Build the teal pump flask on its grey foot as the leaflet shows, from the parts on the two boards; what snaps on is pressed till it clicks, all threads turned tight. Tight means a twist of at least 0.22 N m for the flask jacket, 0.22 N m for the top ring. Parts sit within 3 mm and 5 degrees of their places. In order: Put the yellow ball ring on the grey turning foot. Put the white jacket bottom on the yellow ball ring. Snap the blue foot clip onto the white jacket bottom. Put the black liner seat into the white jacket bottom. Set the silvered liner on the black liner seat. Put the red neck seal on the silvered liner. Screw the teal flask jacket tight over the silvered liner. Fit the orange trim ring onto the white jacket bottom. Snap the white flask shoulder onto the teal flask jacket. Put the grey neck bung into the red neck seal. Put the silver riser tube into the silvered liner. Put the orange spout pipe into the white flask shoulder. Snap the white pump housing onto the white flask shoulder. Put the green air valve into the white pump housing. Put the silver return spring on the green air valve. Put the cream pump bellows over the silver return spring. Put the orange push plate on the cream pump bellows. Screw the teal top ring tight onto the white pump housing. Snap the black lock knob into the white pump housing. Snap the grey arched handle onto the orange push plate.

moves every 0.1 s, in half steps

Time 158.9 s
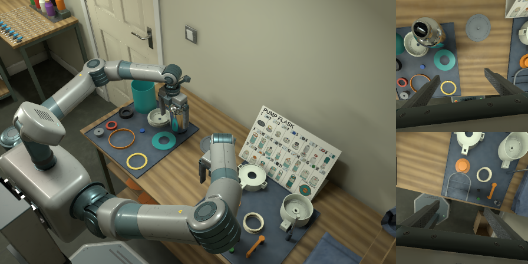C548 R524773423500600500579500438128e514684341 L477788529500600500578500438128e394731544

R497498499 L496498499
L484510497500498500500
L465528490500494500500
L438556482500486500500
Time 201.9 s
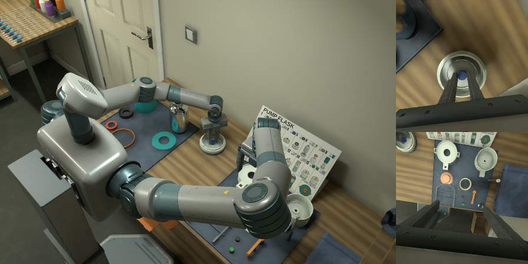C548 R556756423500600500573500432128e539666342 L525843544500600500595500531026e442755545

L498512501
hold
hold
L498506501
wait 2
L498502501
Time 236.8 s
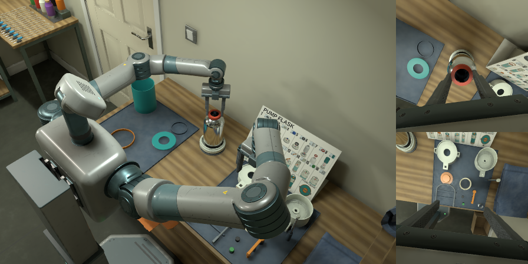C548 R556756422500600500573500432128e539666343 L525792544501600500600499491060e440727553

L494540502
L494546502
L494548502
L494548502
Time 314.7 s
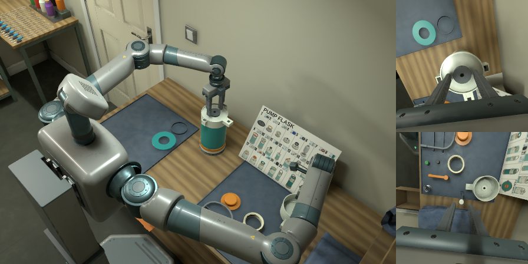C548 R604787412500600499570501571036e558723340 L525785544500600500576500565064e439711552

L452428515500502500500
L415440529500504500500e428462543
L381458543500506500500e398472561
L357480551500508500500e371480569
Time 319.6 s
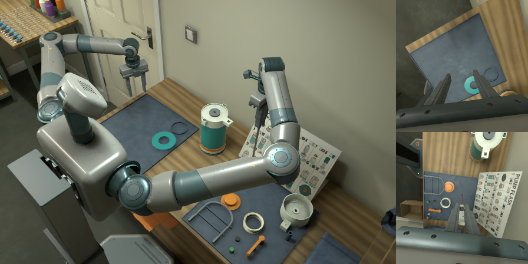C548 R563738480500600500570500571014e564694395 L427789579500600500587500549064e343715570

R410460643e462462648
R410462643e453466651
R410466643e442468652
R410470641e433472649
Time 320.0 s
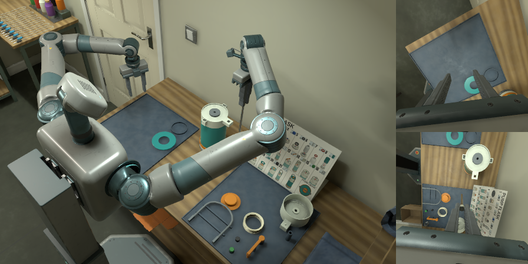C548 R549733504500600499570501571014e557688419 L427789579500600500587500548064e343715570

R410472641e422476648
R410476641e412482649
R410482643e400488648
R412490641e391496647
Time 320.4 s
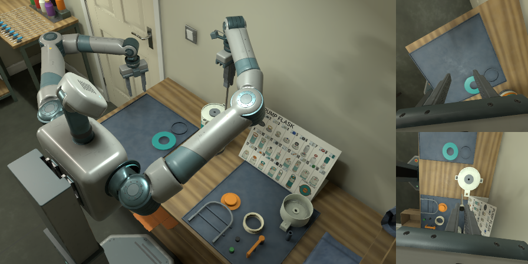C548 R534729527499600499570501571014e543684442 L427789579500600500587500549064e342715570

R416500635e384504639
R430514612
R448526583
R471524547
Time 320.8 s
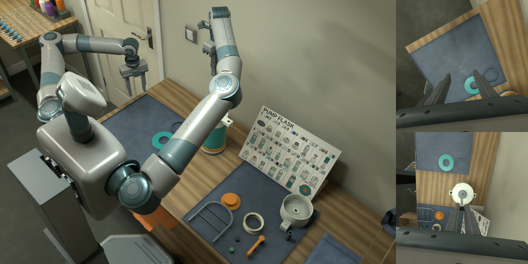C548 R523731546500600500570500571014e527685461 L427789579500600500587500549064e343715570

R488514521
hold
hold
hold
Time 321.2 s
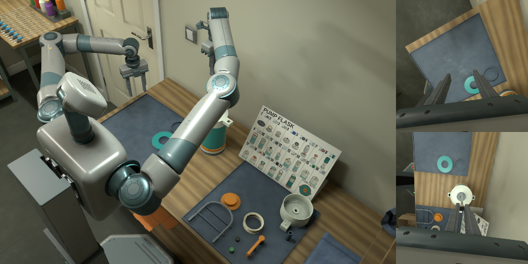C548 R522733547500600500570500571014e524686464 L427789579500600500587500548064e343715570

hold
hold
hold
R501498491
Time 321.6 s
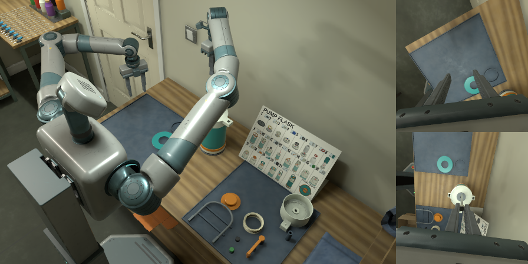C548 R522733548500600500570500571014e524686464 L427789579500600500587500549064e343715570

hold
hold
R500498494
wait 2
R510504486
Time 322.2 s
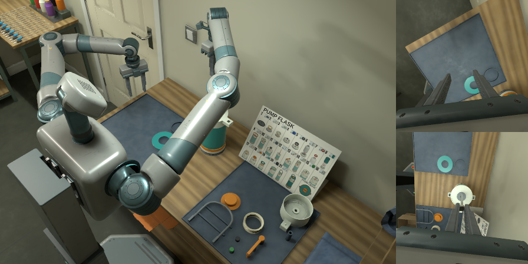C548 R522733547500600500570500571014e525686464 L427789579500600500587500548064e343715570

R520510477
R521516475501500502500
R515518481
R507520487
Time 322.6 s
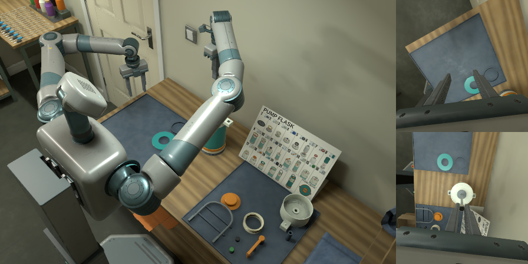C548 R525735544499600500570500571014e529688461 L427789579500600500587500549064e343715570

R500520494
R499522496
R501522496
hold
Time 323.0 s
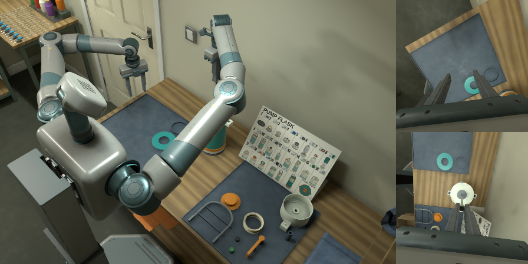C548 R525739544499600500570500571014e531690460 L427789579500600500587500549064e342715570

R503508495
R501502496500500500500
hold
hold
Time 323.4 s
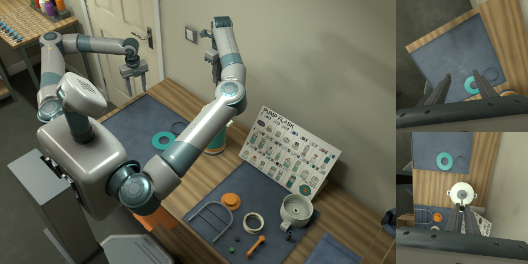C548 R525740544499600500570501571014e531691460 L427789579500600500587500548064e343715570

R499520496
R499544496e507520502
R501570496
R501586496
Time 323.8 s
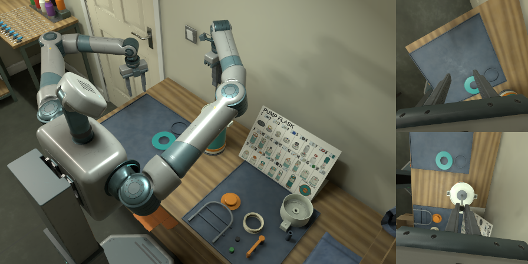C548 R525746544499600500570500571014e533693460 L427789579500600500587500549064e343715570

R499596496
R499600496
R499602496e516558503
R499602496e513556502
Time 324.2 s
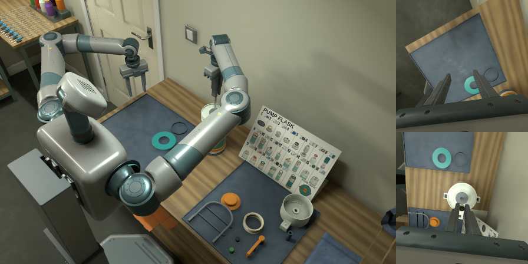C548 R525760544499600500570501571015e537702459 L427789579500600500587500549064e343715570

R498600494e510554505
R499598496
R499586496
R499570496
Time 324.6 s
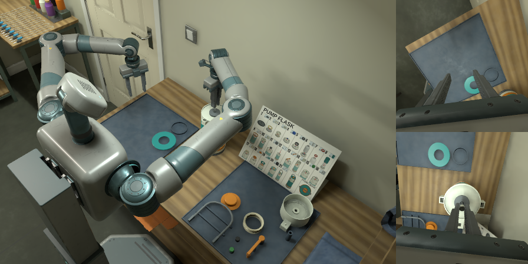C548 R525778544499600500570501571015e539710459 L427789579500600500587500548064e342715570

R501552496
R501538496
R501524496
hold
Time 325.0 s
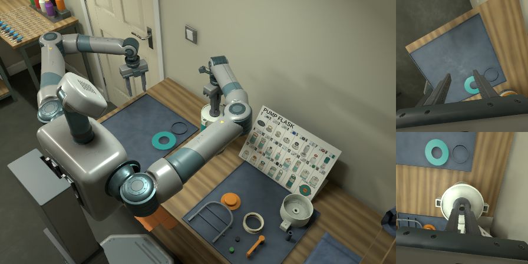C548 R525786544499600500570501571015e539715459 L427789579500600500587500548064e342715570

hold
hold
R499500496
R499498496500500500518
hold
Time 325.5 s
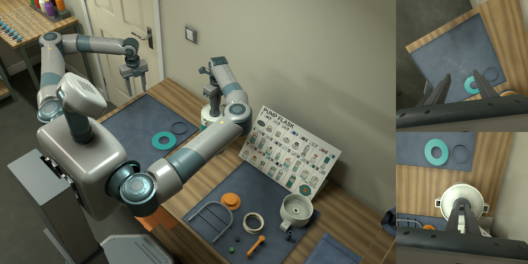C548 R525786544499600500570500571023e539715459 L427789579500600500587500549064e343715570

hold
hold
R499492496
R501472496
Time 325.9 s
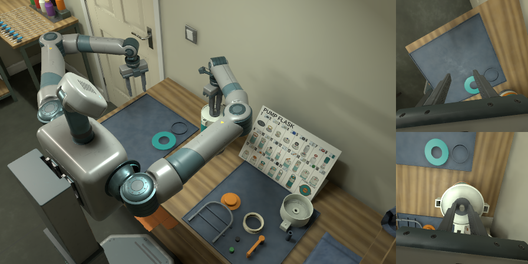C548 R525786544499600500570500571033e539715459 L427789579500600500587500548064e343715570

R502452493500502500500
R506440473500508500500e508466487
R511444446500514500500e528464462
R519466406500526500500e556470424
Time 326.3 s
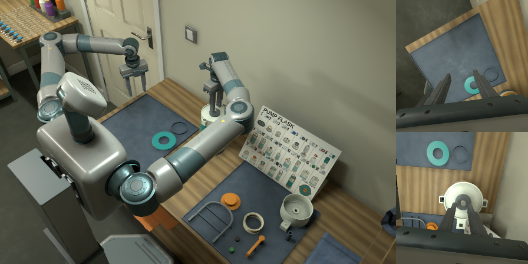C548 R526779542499600500572500570033e541710456 L427789579500600500587500548064e343715570

R529488372500536500500e576482393
R534512347500544500500e584494371
R536524338500546500497
R534534334499548503500
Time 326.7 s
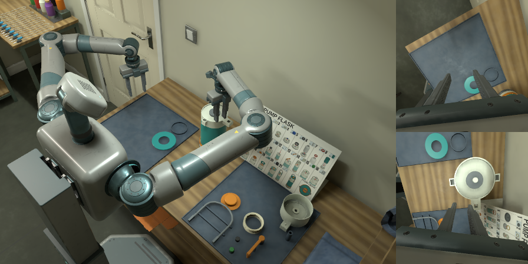C548 R530778523500600501584499554033e554707437 L427789579500600500587500548064e343715570

R534540334499548503500
R534546334499548503500
R534550334498548501500e545524354
R534552334498546501500e535524351
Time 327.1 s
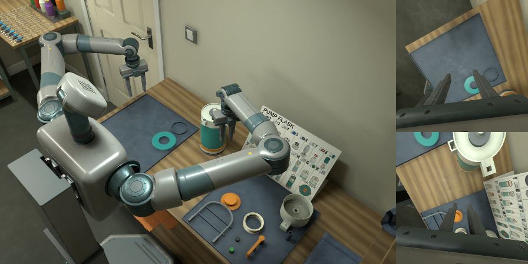C548 R537785494500600501596499527030e564711412 L427789579500600500587500549064e342715570

R533552337498546501500e527526349
R533554337498546501500e518532343
R534554339499546503500e508536343
R534558339498546501500e498536344
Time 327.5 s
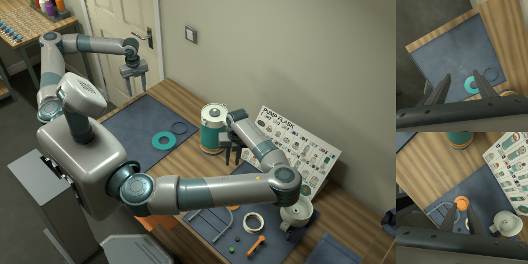C548 R542793471500600501600499504030e568715386 L427789579500600500587500549064e342715570

R532558341498546501500
R532558341498546501500
R533558343498546501500
R532562341498546501500
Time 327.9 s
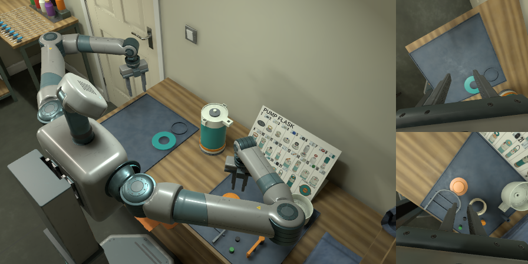C548 R548802445500600501598500479030e565722359 L427789579500600500587500549064e343715570

R531562344498546501500
R531564344500546500500
R532564346500544500500
R532566346499544498500
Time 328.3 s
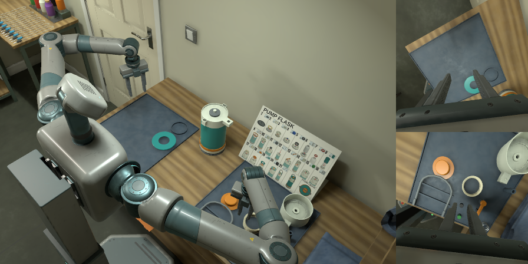C548 R554814417500600501587501452030e555727334 L427789579500600500587500549064e343715570

R530566354497542499500
R526560375497536499500
R520552402498528501500
R512534438500518500500
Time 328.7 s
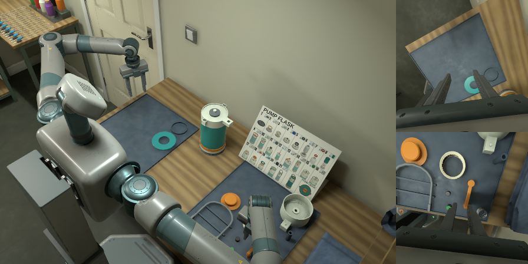C548 R559825396500600500575500434030e544729317 L427789579500600500587500549064e343715570

hold
hold
R499500496
hold
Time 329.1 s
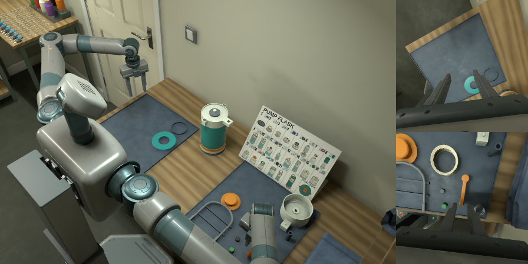C548 R560827392500600500573500431030e541728315 L427789579500600500587500548064e343715571

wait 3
R496498501
R497498503
hold
hold
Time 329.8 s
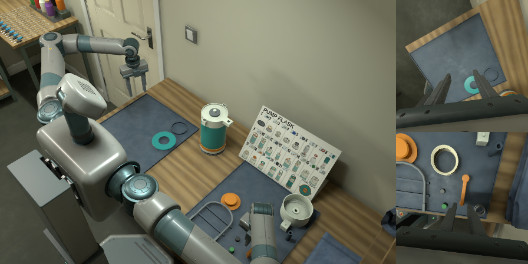C548 R559827393500600500573500431030e542729315 L427789579500600500587500548064e343715571

hold
R497514499
R497530499499500498500
R497544499
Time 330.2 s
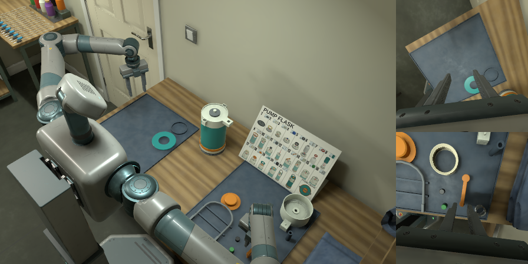C548 R559829393500600500573500431030e542729316 L427789579500600500587500549064e343715571

R498550501
R500550500
R499546498
R497530499
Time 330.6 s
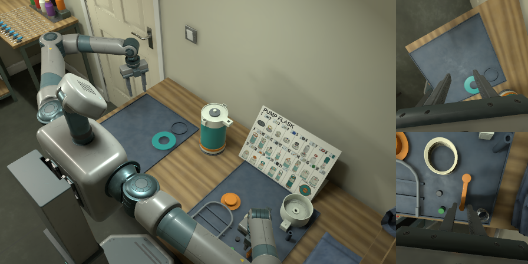C548 R559837393500600500573500431030e545730319 L427789579500600500587500549064e343715571

R497516499
hold
hold
hold
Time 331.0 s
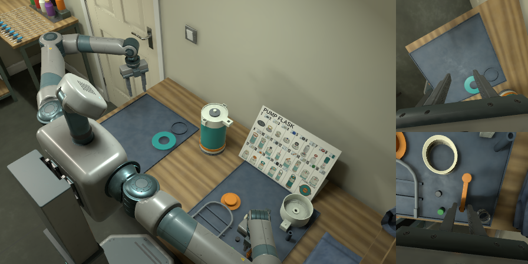C548 R559839393501600500573500431030e545730320 L427789579500600500587500549064e343715570

R499498498500500500471
hold
hold
hold
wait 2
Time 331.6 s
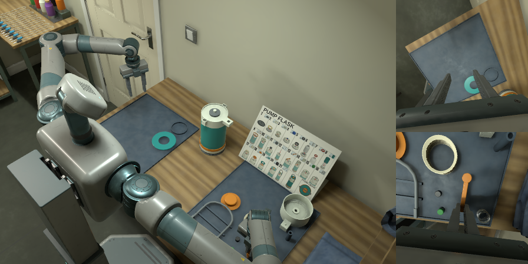C548 R560839393500600500573500431011e545730320 L427789579500600500587500549064e343715570

R497474503
R497446509500498500500
R492414534500488500500
R488394562500480500500
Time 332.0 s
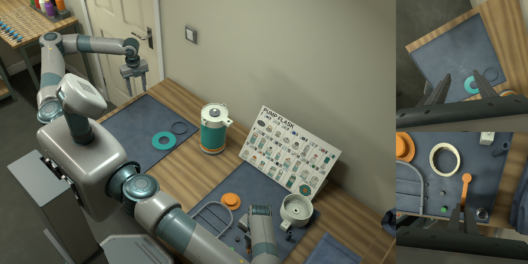C548 R559833394501600500574500432011e544729318 L427789579500600500587500549064e343715571

R482388596500468500500e544488555
R480390617500462500500e562482584
R476396633498456501500e574476609
R474404640500454500500e573472628
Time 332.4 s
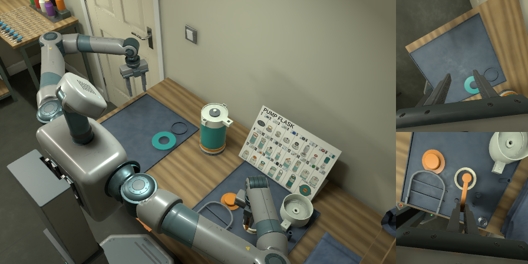C548 R556813415500600500587499451011e552727329 L427789579500600500587500549064e343715571

R474408644500452500500e570466639
R473414649500452500500e565460649
R472418651500452500500e557456656
R472422653500452500500
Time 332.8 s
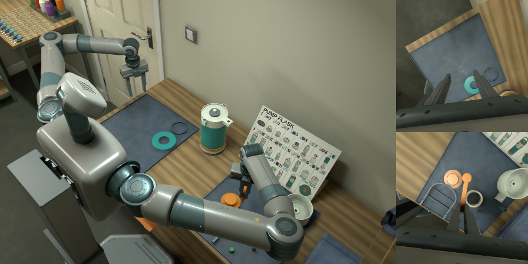C548 R552800439501600500597499476011e563721352 L427789579500600500587500548064e343715571

R471426656500450500500
R471428656501450502500
R471430658503448501500
R471432658502448499500e502460663
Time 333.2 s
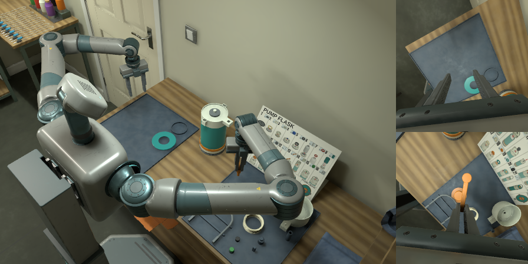C548 R548790461500600499600500500011e568714379 L427789579500600500587500548064e343715570

R471436658502448499500e492458662
R470438658502450499500
R470440660502450499500
R471442662502448499500
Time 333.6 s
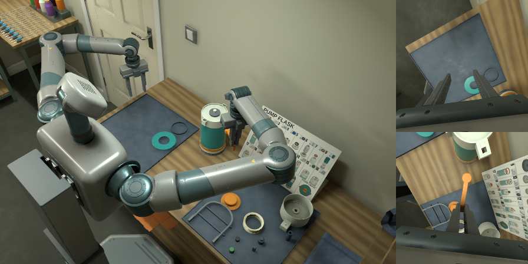C548 R543779490500600499595500532011e566708405 L427789579500600500587500549064e343715570

R471446662502448499500
R473448661502448499500e442482656
R472454659502448499500e432484651
R474462653502450499500e424492647
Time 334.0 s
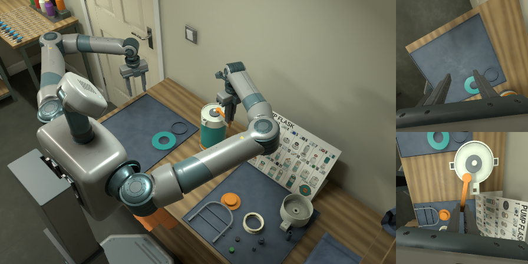C548 R539771517499600499581501559011e557705431 L427789579500600500587500548064e343715570

R478478630502456499500e428502625
R483494602504466499500e440510598
R492502561504478499500
hold
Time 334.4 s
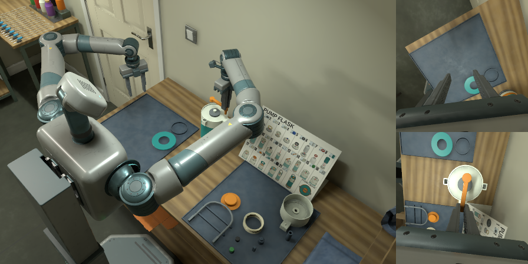C548 R536769533499600499570501572011e547705448 L427789579500600500587500549064e342715570

R500500506
hold
hold
hold
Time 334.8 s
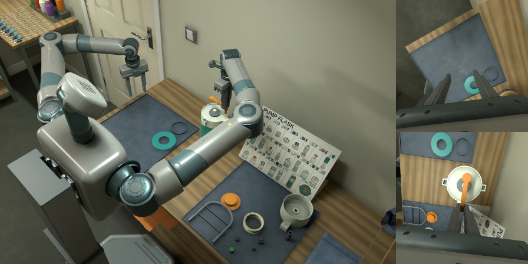C548 R536770534500600500568500573011e546705449 L427789579500600500587500548064e343715570

hold
hold
R502498493
hold
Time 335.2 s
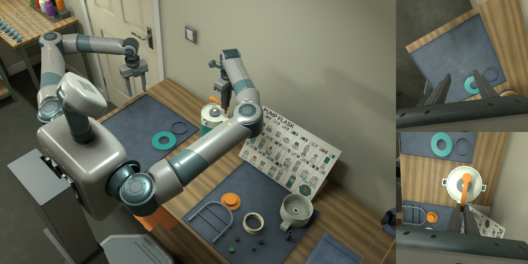C548 R536770534500600500568500573011e546705449 L427789579500600500587500549064e342715570

hold
hold
hold
R509512489
R517524480
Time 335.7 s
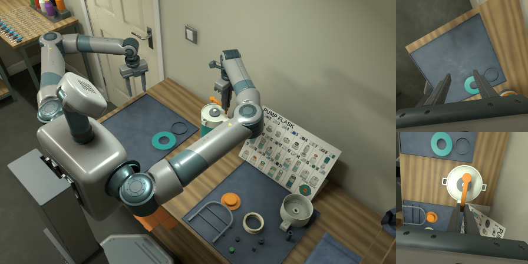C548 R536770534500600500568500573011e547705448 L427789579500600500587500548064e342715570

R523532474
R524534476500502500500
R516530483
R509524489
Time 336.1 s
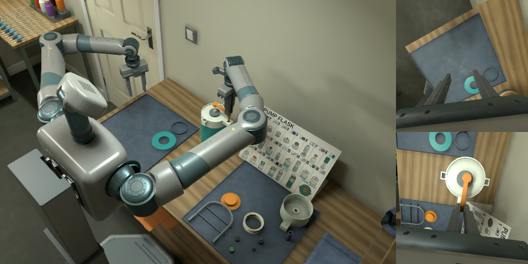C548 R540775530500600500569500573011e550709445 L427789579500600500587500548064e342715570

R502522493
R501520496
R501522496
R501522496
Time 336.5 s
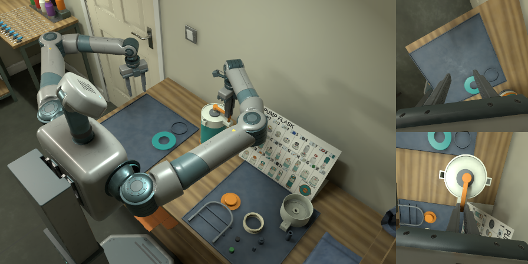C548 R540779530500600500569500573011e550711445 L427789579500600500587500549064e342715570

R501518496
hold
hold
hold
R499518498
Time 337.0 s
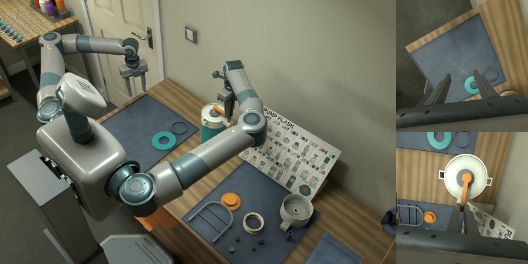C548 R540780530500600500569500572011e550712445 L427789579500600500587500549064e343715570

R499526498
R499534498
R499538498e499516504
R499542498
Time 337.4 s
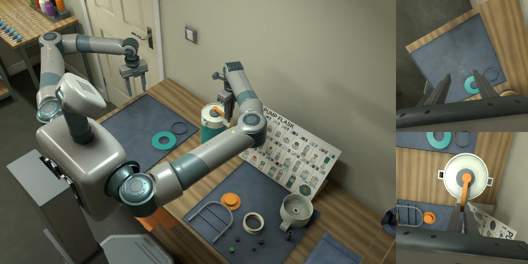C548 R540782530500600500569500573011e550713445 L427789579500600500587500548064e343715570

R501542497
R499534498
hold
hold
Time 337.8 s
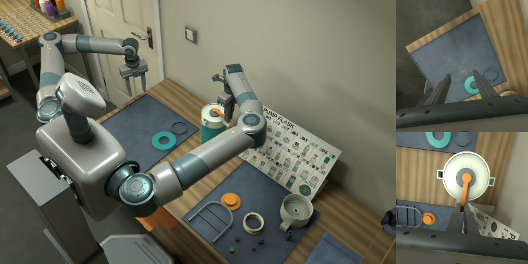C548 R540785530500600500569500573011e550714445 L427789579500600500587500548064e343715571

hold
hold
R501510497
R501500496
R501496496
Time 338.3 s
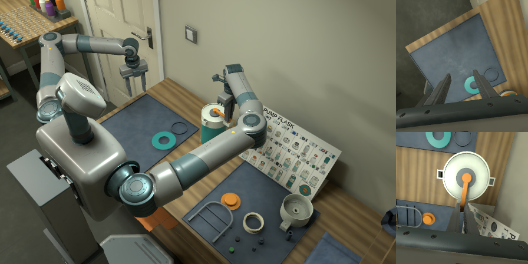C548 R540785530500600500569500573011e550714445 L427789579500600500587500549064e343715571

R499496496500500500519
hold
hold
hold
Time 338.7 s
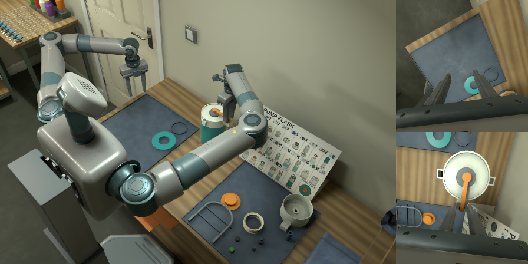C548 R540785530500600500569500573030e551713445 L427789579500600500587500548064e342715570

R499494496
R501476497
R503456495500502500500
R512444484500508500500
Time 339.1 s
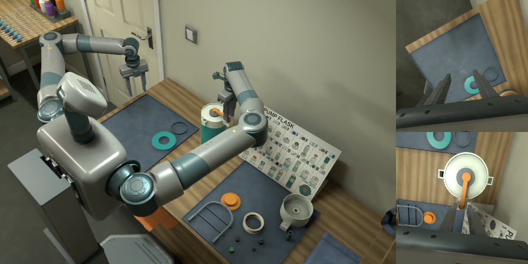C548 R541781530500600500569500572030e551712444 L427789579500600500587500549064e342715570

R525444465500516500500
R548466439500528500500e528482447
R571492413500540500500e542494420
R586518394500550500500e549506403
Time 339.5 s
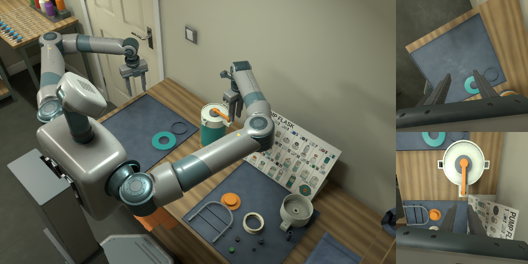C548 R547776522500600500578500563030e555708437 L427789579500600500587500548064e342715570

R596534384500554500504e550516392
R597546382500556500500e546522392
R595554382500556500512
R595558382500556500500
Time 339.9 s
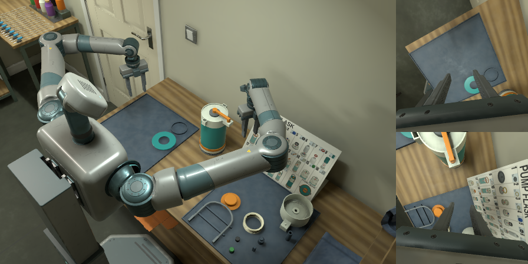C548 R564783502500600500595500532046e563711418 L427789579500600500587500549064e342715570

R596562384500556500511
R596564384500556500500
R594566385500556500511e518532409
R594566385500554500500
